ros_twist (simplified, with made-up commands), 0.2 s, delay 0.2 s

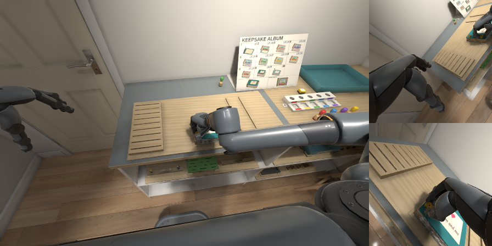R 453 -113 73, 0 1 -100, 95 32 0, 13, tips 16 30 123, 25 60 124, 6 59 125, -13 42 57. L 372 294 307, 0 1 -100, -94 34 0, 96, tips 17 13 122, 29 -106 123, 6 -107 125, -18 -107 121. Base. Head -8 52. Camera 124 -10 576, 61 -9 -79, -14 -99 0

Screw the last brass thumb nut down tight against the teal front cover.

right_twist: {linear: {x: 0.001, y: 0.000, z: 0.005}, angular: {x: -0.03, y: 0.00, z: -0.39}}
right_gripper: {position: 0.000}
right_thumb: {thumb_x: 0.000, thumb_y: 0.000, thumb_z: 0.000}
right_index: {index_x: 0.000, index_y: 0.000, index_z: 0.000}
right_middle: {middle_x: 0.000, middle_y: 0.000, middle_z: 0.000}
right_ring: {ring_x: 0.000, ring_y: 0.000, ring_z: 0.000}
left_twist: {linear: {x: 0.000, y: 0.000, z: 0.000}, angular: {x: 0.00, y: 0.00, z: 0.00}}
left_gripper: {position: 0.096}
left_thumb: {thumb_x: 0.000, thumb_y: 0.000, thumb_z: 0.000}
left_index: {index_x: 0.000, index_y: 0.000, index_z: 0.000}
left_middle: {middle_x: 0.000, middle_y: 0.000, middle_z: 0.000}
left_ring: {ring_x: 0.000, ring_y: 0.000, ring_z: 0.000}
cmd_vel: {linear: {x: 0.000, y: 0.000}, angular: {z: 0.00}}
head: {pan: 0.00, tilt: 0.00}
